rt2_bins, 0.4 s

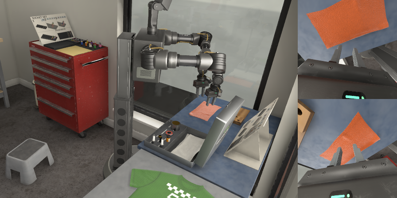R 504 -13 91, -6 10 -99, -89 -46 1, 34. L 441 111 91, 6 -10 -99, -88 -47 -1, 34. Base. Camera 184 -1653 916, -6 89 -45, 99 11 7

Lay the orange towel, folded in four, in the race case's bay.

0 145 136 125 131 130 186 175 125 113 125 125 127 186 176 128 128 128
